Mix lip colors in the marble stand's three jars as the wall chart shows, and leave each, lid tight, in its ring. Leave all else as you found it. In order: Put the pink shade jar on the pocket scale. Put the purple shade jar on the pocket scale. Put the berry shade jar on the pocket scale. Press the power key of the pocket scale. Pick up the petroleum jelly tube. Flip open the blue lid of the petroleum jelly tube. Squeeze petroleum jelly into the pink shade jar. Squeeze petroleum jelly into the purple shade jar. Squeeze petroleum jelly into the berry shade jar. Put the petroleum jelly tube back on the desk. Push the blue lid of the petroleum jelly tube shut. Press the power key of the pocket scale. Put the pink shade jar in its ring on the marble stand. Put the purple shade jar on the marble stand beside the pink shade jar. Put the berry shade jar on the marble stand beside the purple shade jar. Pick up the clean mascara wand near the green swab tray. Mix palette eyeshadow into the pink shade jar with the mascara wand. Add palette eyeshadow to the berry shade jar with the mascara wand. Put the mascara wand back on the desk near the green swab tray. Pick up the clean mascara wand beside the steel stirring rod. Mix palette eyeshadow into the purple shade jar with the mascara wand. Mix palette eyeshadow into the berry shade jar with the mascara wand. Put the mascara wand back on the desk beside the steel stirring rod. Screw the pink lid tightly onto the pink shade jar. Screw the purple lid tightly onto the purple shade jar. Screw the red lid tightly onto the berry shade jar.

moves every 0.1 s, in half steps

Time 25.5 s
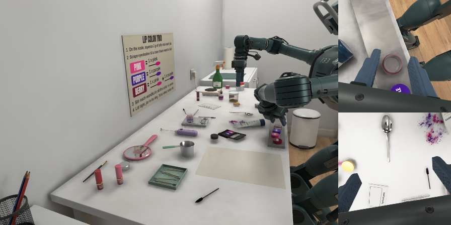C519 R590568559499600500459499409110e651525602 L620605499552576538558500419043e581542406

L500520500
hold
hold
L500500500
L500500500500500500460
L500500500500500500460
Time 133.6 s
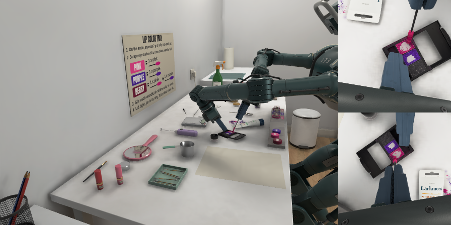C519 R572595500456589487473500596002e627538574 L560610502558582499498500400000e574550445

R483504518
R484504516
R483504504
R484504491
R497502485
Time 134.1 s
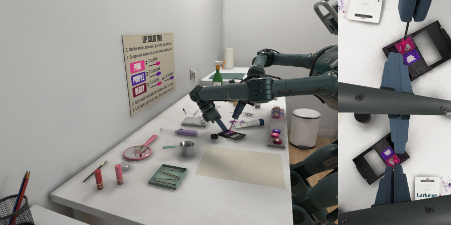C519 R568595501456589488473500596002e627539574 L560610502558582499498500400000e574550445

R507502486
R508502490
R502502496
hold
hold
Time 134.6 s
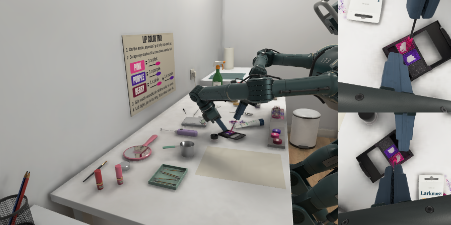C519 R570595499456589487473500596002e627539573 L560610502558582499498500400000e574550445

hold
hold
hold
hold
R497502499
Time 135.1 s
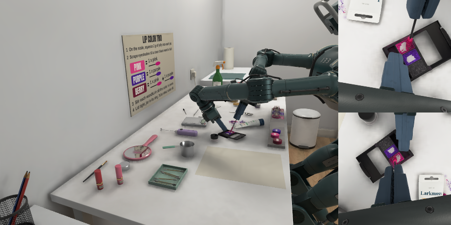C519 R570595499456589487473500596002e627539573 L560610502558582499498500400000e574550445

R498502497
R503502491
R512502489
R516502499
R512502511
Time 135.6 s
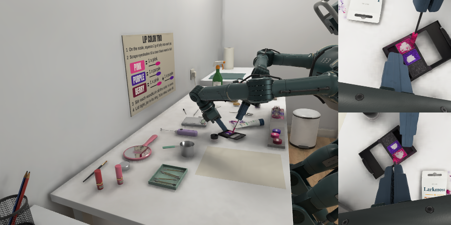C519 R572595498456589487473500596002e627539573 L560610502558582499498500400000e574550445

R501502516
R489502519
R484504520
R483504514
R481504503
